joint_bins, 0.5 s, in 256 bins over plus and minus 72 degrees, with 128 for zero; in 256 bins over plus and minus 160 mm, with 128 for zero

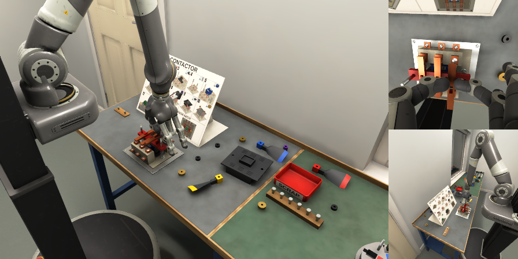R joints 14 33 -9 140 42 17 15, 365 -97 105, -1 11 -99, 6 -99 -11, 6, tips 0 -18 159, 30 100 175, 0 11 161, -30 95 176. Torso joints 825. Base. Camera -154 -890 831, 52 60 -60, 75 -66 -1

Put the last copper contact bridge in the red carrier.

130 129 130 128 130 126 127 0 128 128 128 128 128 128 128 128 128 128 128 128 128 128 128 128
